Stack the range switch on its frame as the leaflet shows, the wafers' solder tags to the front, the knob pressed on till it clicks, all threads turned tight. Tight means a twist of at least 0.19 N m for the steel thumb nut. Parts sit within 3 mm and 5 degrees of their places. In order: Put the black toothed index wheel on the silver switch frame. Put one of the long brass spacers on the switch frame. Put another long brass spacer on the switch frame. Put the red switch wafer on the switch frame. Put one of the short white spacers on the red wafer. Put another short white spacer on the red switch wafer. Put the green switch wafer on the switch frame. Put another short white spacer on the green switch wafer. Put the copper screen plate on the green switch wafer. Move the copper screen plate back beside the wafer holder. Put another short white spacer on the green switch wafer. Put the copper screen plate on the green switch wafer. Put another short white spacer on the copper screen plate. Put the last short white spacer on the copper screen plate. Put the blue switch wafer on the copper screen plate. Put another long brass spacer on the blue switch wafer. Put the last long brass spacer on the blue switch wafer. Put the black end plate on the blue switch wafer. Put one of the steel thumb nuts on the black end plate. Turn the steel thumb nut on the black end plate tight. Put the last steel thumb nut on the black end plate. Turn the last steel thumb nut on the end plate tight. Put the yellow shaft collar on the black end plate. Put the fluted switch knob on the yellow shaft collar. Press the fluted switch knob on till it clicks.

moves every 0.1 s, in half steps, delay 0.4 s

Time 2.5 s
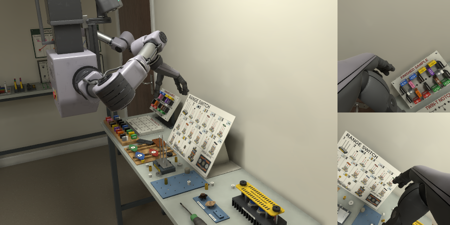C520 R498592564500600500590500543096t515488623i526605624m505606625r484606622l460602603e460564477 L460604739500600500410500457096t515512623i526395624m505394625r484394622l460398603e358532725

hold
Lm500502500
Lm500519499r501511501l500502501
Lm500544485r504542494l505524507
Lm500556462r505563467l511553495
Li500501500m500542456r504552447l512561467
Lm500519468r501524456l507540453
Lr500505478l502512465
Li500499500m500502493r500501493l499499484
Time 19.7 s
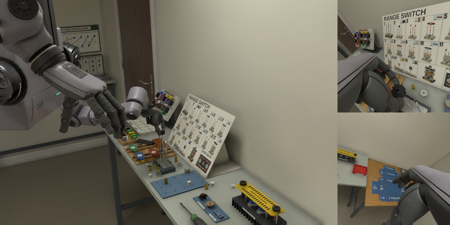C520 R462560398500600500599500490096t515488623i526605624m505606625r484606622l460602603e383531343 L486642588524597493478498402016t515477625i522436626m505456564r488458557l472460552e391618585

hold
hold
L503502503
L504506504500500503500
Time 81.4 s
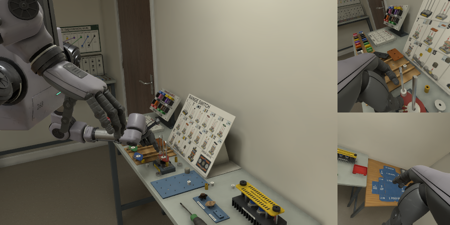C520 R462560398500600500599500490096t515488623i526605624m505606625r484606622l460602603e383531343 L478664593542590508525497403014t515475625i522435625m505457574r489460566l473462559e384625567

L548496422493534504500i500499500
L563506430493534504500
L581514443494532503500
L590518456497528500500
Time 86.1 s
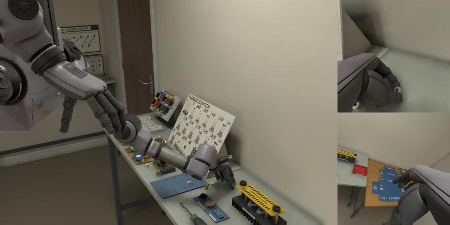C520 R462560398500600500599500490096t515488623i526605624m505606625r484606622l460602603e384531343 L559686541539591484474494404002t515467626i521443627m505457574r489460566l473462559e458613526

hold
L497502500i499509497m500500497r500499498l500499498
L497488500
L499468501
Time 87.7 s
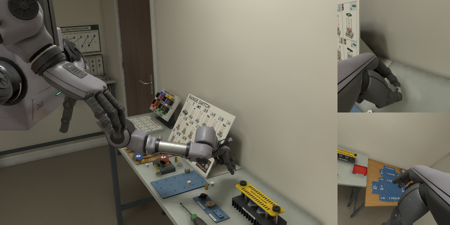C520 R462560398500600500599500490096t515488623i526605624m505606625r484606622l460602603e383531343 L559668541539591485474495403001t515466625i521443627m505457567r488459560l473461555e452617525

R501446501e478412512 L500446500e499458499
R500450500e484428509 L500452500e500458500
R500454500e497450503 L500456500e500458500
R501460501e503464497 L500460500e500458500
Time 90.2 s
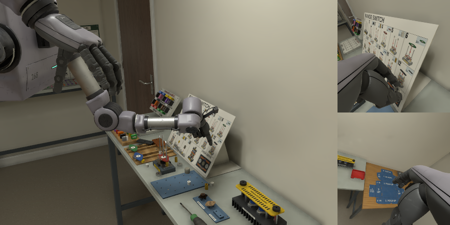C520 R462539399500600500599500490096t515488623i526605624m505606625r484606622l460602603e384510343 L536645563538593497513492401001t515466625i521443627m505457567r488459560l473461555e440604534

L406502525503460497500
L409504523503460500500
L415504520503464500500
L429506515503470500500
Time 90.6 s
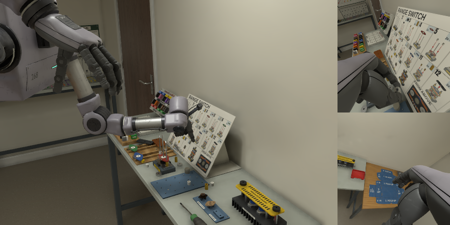C520 R462539398500600500599500490096t515488623i526605624m505606625r484606622l460602603e384510343 L517645571539592509539493408002t515466625i521444626m505456567r488459560l473461554e427608537

L449506510501478501500
L472502505500486503500
L489500502t502492498i499507497
Lm500501501
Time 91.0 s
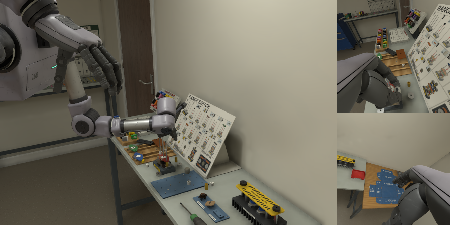C520 R462539398500600500599500490096t515488623i526605624m505606625r484606622l460602603e384510343 L498645577536591522562494422002t515466625i521444626m505456567r488459559l473461554e416611540

L500502500500500500500r500500501
L500500500l500500501
L500502500
L503504500503500500500
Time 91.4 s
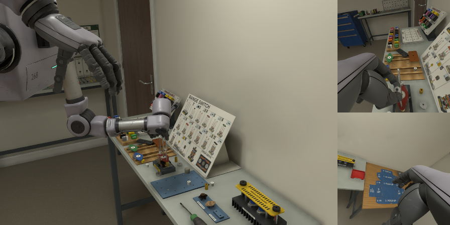C520 R462539398500600500599500490096t515488623i526605624m505606625r484606622l460602603e384510343 L490646579533591526571494430002t515466625i521444626m505456567r488459559l473461554e413611541

L503510500
L501516499
L500528500
L500544500
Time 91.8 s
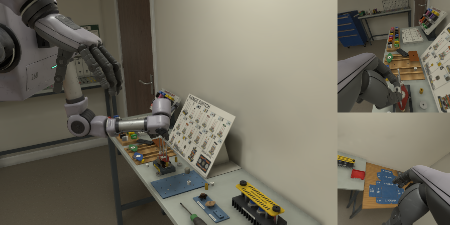C520 R462539398500600500599500490096t515488623i526605624m505606625r484606622l460602603e384510343 L490646579533591526571494430001t515466625i521444626m505457567r488459560l473461555e413611541

L500558500
L500564500
L500566500
L500564500
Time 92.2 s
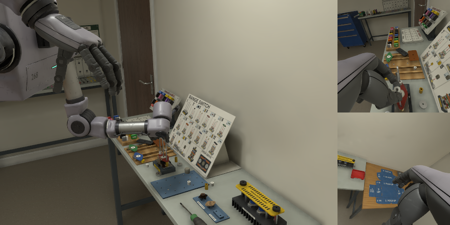C520 R462539398500600500599500490096t515488623i526605624m505606625r484606622l460602603e384510343 L491650579533590527571495430001t515466625i521443626m505457567r488459560l473461555e413611540

L500550500
L500534500
L500518500
L500506500
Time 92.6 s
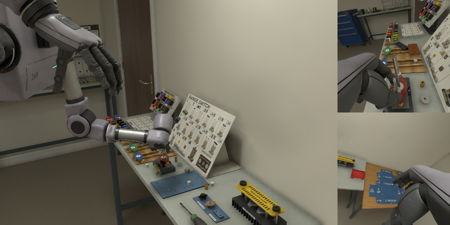C520 R462539398500600500599500490096t515488623i526605624m505606625r484606622l460602603e384510343 L491663579533591527571496430001t515466625i521443626m505457567r488459560l473461555e413611540

hold
hold
L500500500
hold
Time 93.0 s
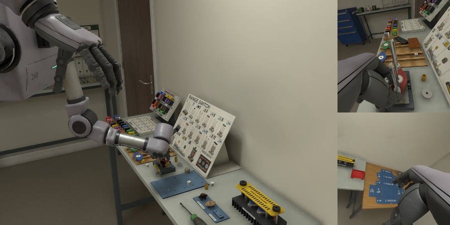C520 R462539398500600500599500490096t515488623i526605624m505606625r484606622l460602603e384510343 L490671579533590527571495430001t515466625i521443626m505457567r488459560l473461555e414611540

Lt501496499i500504499
Lt500501500i500499500
hold
Lt500501500i500499500
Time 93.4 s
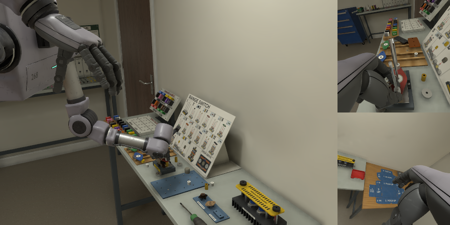C520 R462539398500600500599500490096t515488623i526605624m505606625r484606622l460602603e384510343 L491671579533590527571495430001t515466625i521443626m505457567r488459560l473461555e414611540

Lt500501500
Lt500502500i500499500
Lt500505500i500495500m500500501r500500501
Li500493499m500500503r500501503l500501502
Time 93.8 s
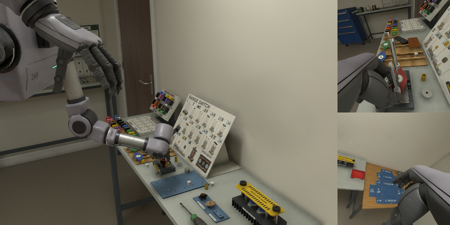C520 R462539398500600500599500490096t515488623i526605624m505606625r484606622l460602603e384510343 L490671579533590527571495430003t515467625i521442626m505457567r488459560l473461555e414611540

Lt500503499m500500505r500501504l500501503
Li500497499m500500505r500501504l500501504
Lt500500499
Lm500500502r500500502
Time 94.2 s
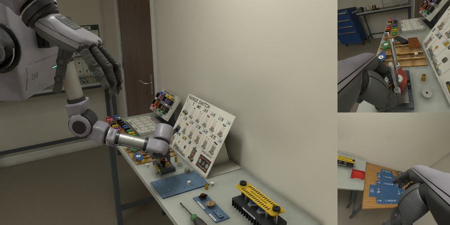C520 R462539398500600500599500490096t515488623i526605624m505606625r484606622l460602603e384510343 L490671579533590527571495430006t515470625i522440626m505457568r488459560l473461555e414611540

L493496493
L484490483
L475490482500502500500
L470492495499504501500i500500501
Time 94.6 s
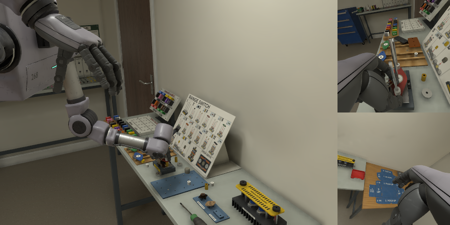C520 R462539398500600500599500490096t515488623i526605624m505606625r484606622l460602603e384510343 L490671579533590527571495430012t515472624i522435625m505457573r489460565l473462559e414611540

L456494517497510500500
L437496541496518501500t500502500i500498500
L419498560496522501500t500505501i500495500
L416498571496524501500t500508500i501492500
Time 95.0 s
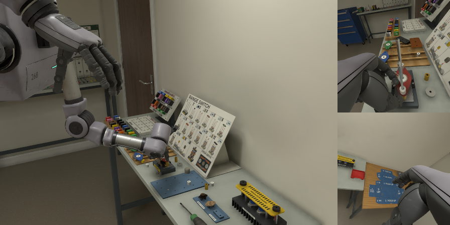C520 R462539398500600500599500490096t515488623i526605624m505606625r484606622l460602603e384510343 L488670576533590527570495429012t515472624i522435625m505457574r489460566l473462559e411611538

L416498577496526504500t500510500i501490500
L417500581496528504500t500512500i501489500
L421504585496526504500t500512500i501489500
L424510588497524506500t500512500i501489500
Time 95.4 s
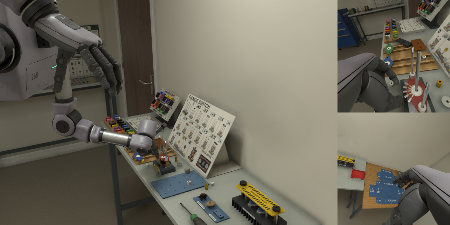C520 R462539398500600500599500490096t515488623i526605624m505606625r484606622l460602603e384510343 L475669583535591520562494422014t515474624i522433625m505457574r489460566l473462559e395610546

L435512591498522507500t500512500i501489500
L442516596500520508500t500510500i501491500
L447518602501520507500
L457518598503518506500
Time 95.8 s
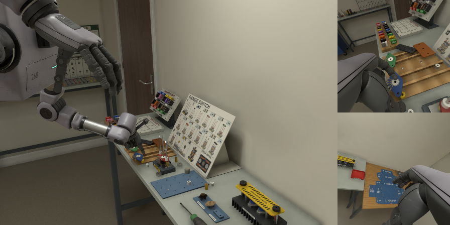C520 R462539398500600500599500490096t515488623i526605624m505606625r484606622l460602603e384510343 L457669600536593510546492411034t515487625i523420626m505457574r489460566l473462559e374600568

L466514584503514506500
L475508564503510503500
L486504535501506501500
L494502514
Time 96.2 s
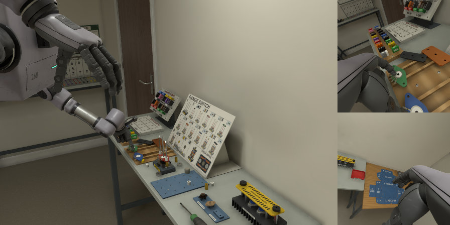C520 R462539399500600500599500490096t515488623i526605624m505606625r484606622l460602603e384510343 L445673620532595505532494405052t515500624i525408626m505457574r489460566l473462559e367585588

hold
hold
Li500499500
Lt500504500i500496500
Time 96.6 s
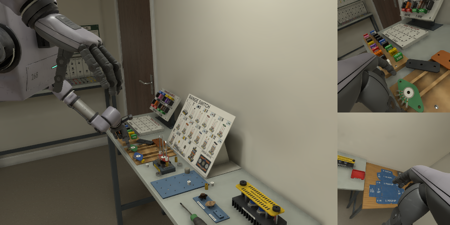C520 R462539399500600500599500490096t515488623i526605624m505606625r484606622l460602603e384510343 L439675634530595503524496403053t515500624i525408626m505457574r489460566l473462559e368577597

L500500497501498501500
hold
Li500499500
hold
L499500501
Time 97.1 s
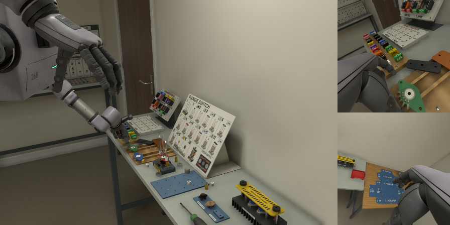C520 R462539398500600500599500490096t515488623i526605624m505606625r484606622l460602603e384510343 L439675634529595504524496403056t514502624i525405626m505457574r489460566l473462559e368577597

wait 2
L504512502
L507524502
L508532500
L507532502
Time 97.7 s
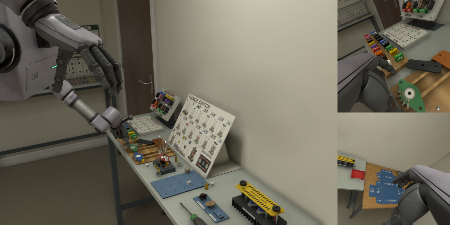C520 R462539398500600500599500490096t515488623i526605624m505606625r484606622l460602603e384510343 L439675634529596504525497403059t514504624i525404626m505457574r489460566l473462559e368578596

L508526503
L507520502
hold
hold
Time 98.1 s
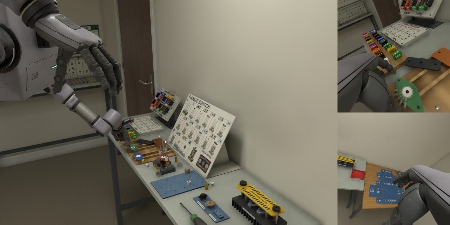C520 R462539398500600500599500490096t515488623i526605624m505606625r484606622l460602603e384510343 L440679635529596504525497403059t514504624i525404626m505457574r489460566l473462559e370582593

hold
L500500500t501497500i500503500
Lt500493500i499506500
Lt500490500i499509500
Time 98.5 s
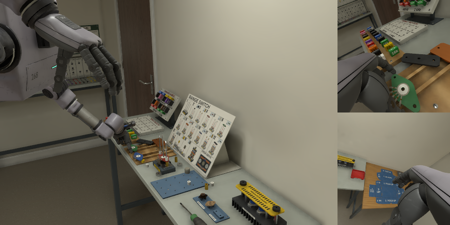C520 R462539398500600500599500490096t515488623i526605624m505606625r484606622l460602603e384510343 L442684635529596504525497403059t514504624i525404626m505457574r489460566l473462559e373587590

Lt500498500i500501500
Lt501495500i500505500m500500499r500500499l500500499
Lt500490500i499510500m500500497r500500497l500500497
Lt500487500i499513500
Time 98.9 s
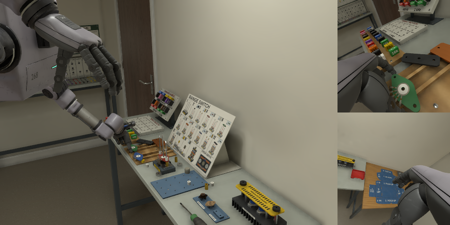C520 R462539398500600500599500490096t515488623i526605624m505606625r484606622l460602603e384510343 L442684635529596504525497403053t515500625i525408626m505457574r489460566l473462559e373587590

Lm500500497r500500497
Lt501488500i499512500m500500497r500500497l500500498
Lt502488500m500500497l500500498
Lm500500497r500500497l500500498
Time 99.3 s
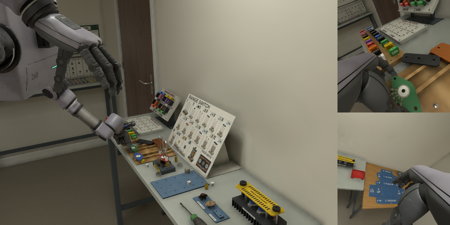C520 R462539398500600500599500490096t515488623i526605624m505606625r484606622l460602603e384510343 L442684635529596504525497403045t515495624i524413626m505457572r489460564l473462557e373587590

Lm500500497r500499497l500499498
hold
L500492500i499511499m500500497r500499497l500499498
L500478500
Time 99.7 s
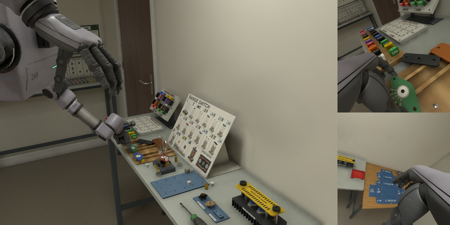C520 R462539398500600500599500490096t515488623i526605624m505606625r484606622l460602603e384510343 L442684635529596504525497403044t514494624i524414626m505457569r489460561l473462555e373587590

L507462493499500499500
L518452478t502488500m500499498r500499499l500499499
L530444458499498499500
L543436440
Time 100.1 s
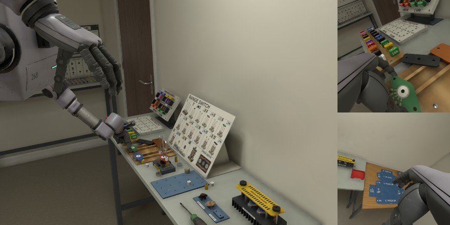C520 R462539398500600500599500490096t515488623i526605624m505606625r484606622l460602603e384510343 L442682635529596504525497403044t514494624i524414626m505457565r488459557l473461553e372586590

L552430429
L553432425497498500500
L553436422
L553438422
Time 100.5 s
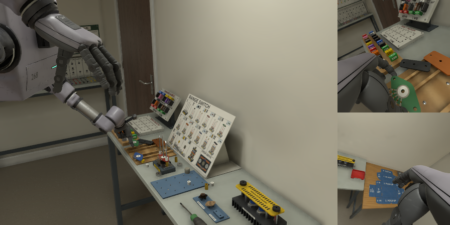C520 R462539398500600500599500490096t515488623i526605624m505606625r484606622l460602603e384510343 L446672629530595504526496403045t514494624i524414626m505456563r488458556l472460552e370581595

L555442421499500501500
L556446417
L558456415501502501500
L558464418
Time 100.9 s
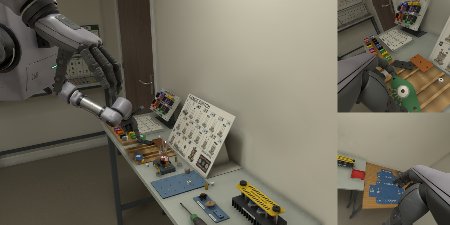C520 R462539398500600500599500490096t515488623i526605624m505606625r484606622l460602603e384510343 L457657613530595503526495404045t514494624i524414626m505456563r488458556l472460552e371583593

L553472428503502500500
L540480446
L522490468
hold
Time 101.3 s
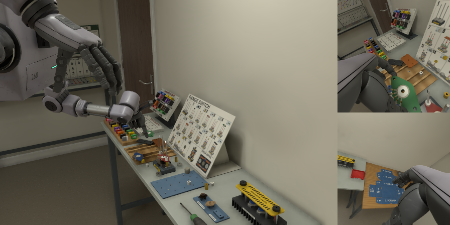C520 R462539398500600500599500490096t515488623i526605624m505606625r484606622l460602603e384510343 L468646595529596503526495404045t514494624i524414626m505456563r488458556l472460551e378597577

L501500499
hold
hold
hold
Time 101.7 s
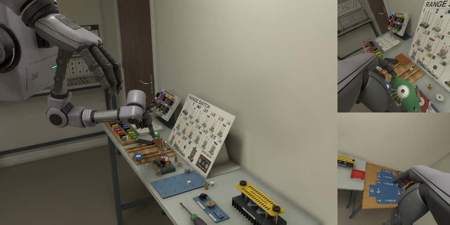C520 R462539398500600500599500490096t515488623i526605624m505606625r484606622l460602603e384510343 L476642585529596504525496403045t514494624i524414626m505456563r488458556l472460551e387607558

hold
Lt503488500m500499500r500499500l500499499
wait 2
L513502507501502499500
L526502514
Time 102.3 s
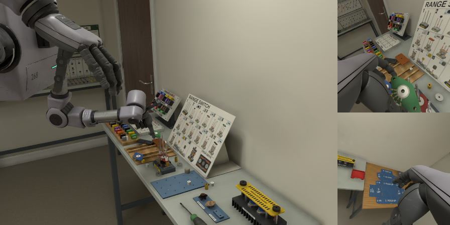C520 R462539398500600500599500490096t515488623i526605624m505606625r484606622l460602603e384510343 L476643585529596504525496403045t514494624i524414626m505456563r488458556l472460551e387607558

L536502518502502496500
L533506518502502496500
L522510512
L510514505
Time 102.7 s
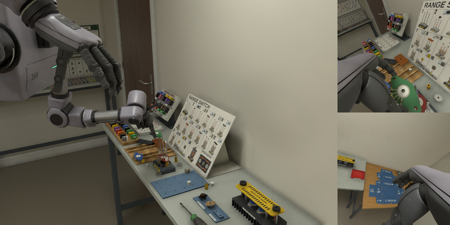C520 R462539398500600500599500490096t515488623i526605624m505606625r484606622l460602603e384510343 L477643586530595504524497403045t516494625i524414626m505455563r488457556l472459551e388607558

L501518499t500488500
L500520500
L500522500
L499522501
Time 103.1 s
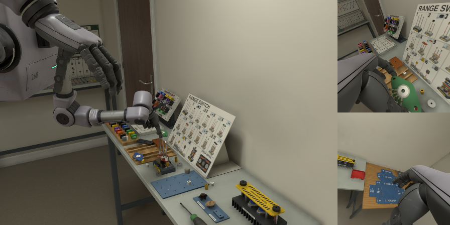C520 R462539399500600500599500490096t515488623i526605624m505606625r484606622l460602603e384510343 L484644589531595505523497403045t516494625i524414626m505455563r488457556l472459551e393607561

L500518500
L500512500
L500508500
hold
